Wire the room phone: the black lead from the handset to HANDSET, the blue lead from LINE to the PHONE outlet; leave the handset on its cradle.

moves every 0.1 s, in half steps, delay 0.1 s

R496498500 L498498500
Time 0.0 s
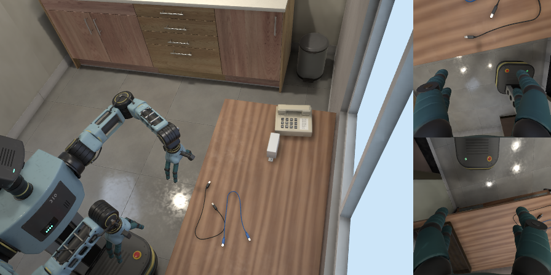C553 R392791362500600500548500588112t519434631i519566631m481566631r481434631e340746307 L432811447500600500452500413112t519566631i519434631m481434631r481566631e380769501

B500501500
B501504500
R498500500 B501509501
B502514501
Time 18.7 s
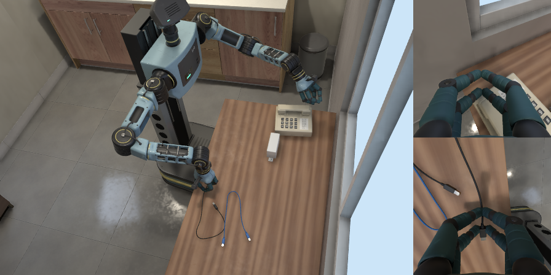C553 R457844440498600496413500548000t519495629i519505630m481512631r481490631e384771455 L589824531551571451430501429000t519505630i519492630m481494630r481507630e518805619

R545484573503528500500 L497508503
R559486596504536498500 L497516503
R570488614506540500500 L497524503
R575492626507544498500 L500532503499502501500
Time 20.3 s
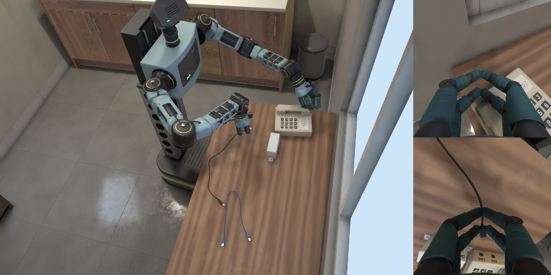C553 R501841510503600506480495598000t519496629i519505630m481512631r481490631e443770457 L589835531550570450430500429000t519505630i519492630m481492631r481504628e516809619

R582508630505546494500 Lm500505498
R580516623504544493500
R579526613504540493500e583520593
R573536592504534493500
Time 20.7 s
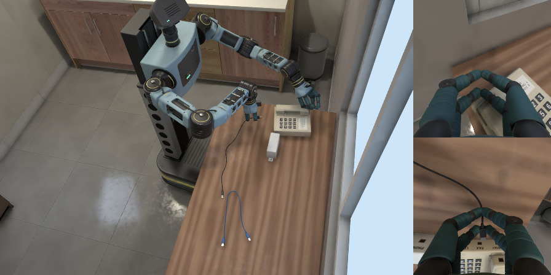C553 R515843532507600506507493599000t519496629i519505630m481512631r481490631e460773470 L588835532550571450430499429000t519505630i519492630m481491631r481504628e516809619

R566542567503526494500
R556542539
R546536517
R534528504501504499500
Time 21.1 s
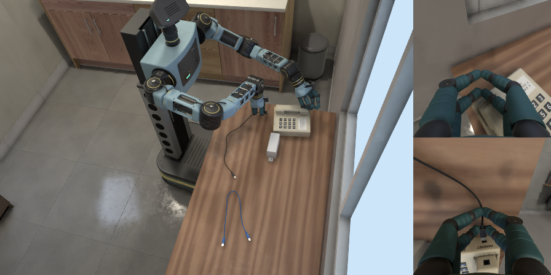C553 R525849543510599506521492597000t519496629i519505630m481512631r481490631e470777483 L588835531549571450430499429000t519505630i519492630m481492631r481505628e516808619

R524520497
hold
R507506498
hold
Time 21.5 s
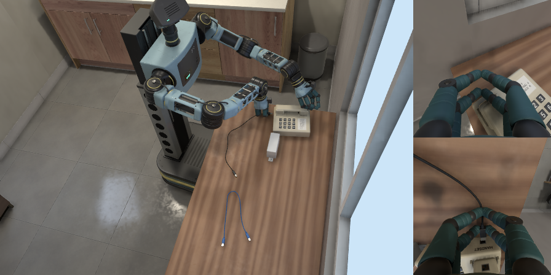C553 R528852543510599507522491597000t519496629i519505630m481512631r481490631e471779486 L588835531549571450430499429000t519505630i519492630m481492631r481505628e516808619

hold
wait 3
R503502497
hold
hold
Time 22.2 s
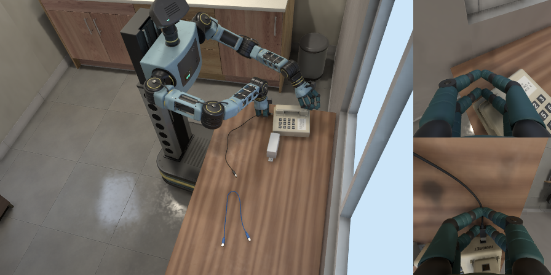C553 R529852543511599507522491597000t519496629i519505630m481512631r481490631e471780486 L588835531549571450430499429000t519505630i519492630m481493630r481506628e516808619

hold
hold
R501504499497500495500
R501506499498500490500 Lr500498501
R503506497496500486500
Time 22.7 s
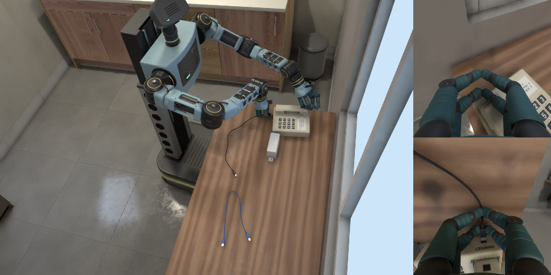C553 R529853543512599506522492597000t519496629i519505630m481512631r481490631e471780486 L588835531549571450430499429000t519505630i519492630m481493630r481506628e516808619

R504504498498500487500 Li500504499
R510502498
R513502498498500496500
R517504496
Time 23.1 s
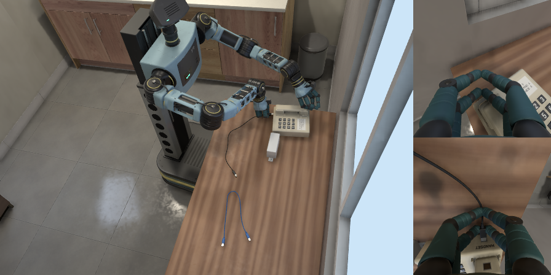C553 R530853542518598505521491597000t519496629i519505630m481512631r481490631e470780485 L588835531549571450430499429000t519505630i519492631m481493630r481506629e516808619

R520504496 Li500504498
R522504496
R527504494i500468476
R532502494
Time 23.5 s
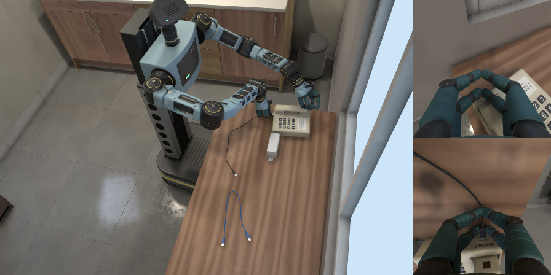C553 R531853542518598505521492597000t519496629i519505630m481512631r481490631e471780486 L588835531550571450430499429000t519505630i519492631m481493630r481506629e516808619

R534502492
R531502493
R525502493
hold
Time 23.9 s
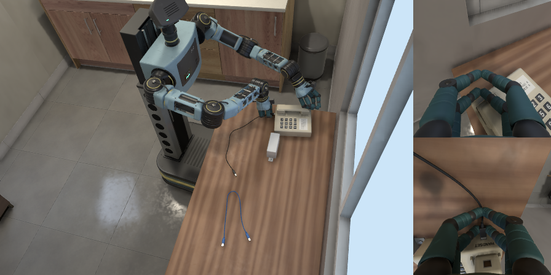C553 R533853542518598505521492598000t519496629i519505630m481512631r481490631e471780487 L589835531550570450430499429000t519505630i519492630m481491631r481503629e516808619

Lr500502500
R518504495
Lm500505498
hold
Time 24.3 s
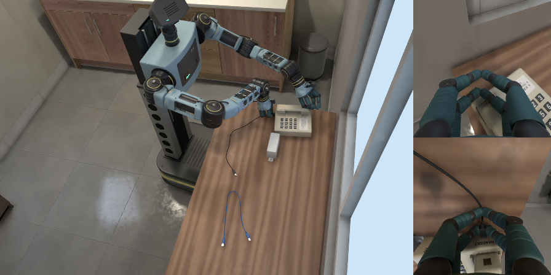C553 R534853542518598505521492598000t519496629i519505630m481512631r481490631e472780487 L589835531550570450430500429000t519505630i519492630m481491631r481503628e516808619

hold
R515506495
R518506495 Lt500499499
R519506493 Lm500504498r500503501
R521506495 Li500503499
hold
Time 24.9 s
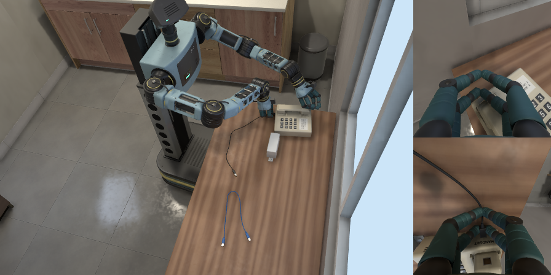C553 R534853542518598505520492598000t519496629i519505630m481512631r481490631e472780488 L589835531551570450430500429000t519506630i519492630m481491631r481503628e516808619

R519506493
R519506493
hold
Lt500498499
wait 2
R514506494
R510506495 Lm500504498r500504501
R503506497
R497506497
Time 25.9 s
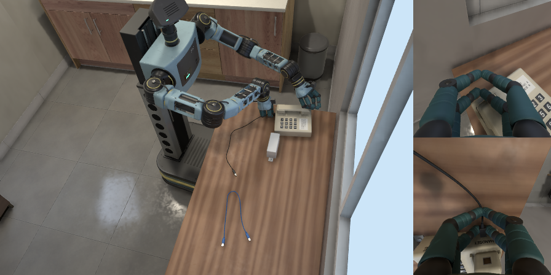C553 R535852542518598505520492598000t519496629i519505630m481512631r481490631e472780488 L589835531551570450430500429000t519505630i519492631m481490631r481503628e516808619

R497506497
R497506497 Lm500503499
hold
hold
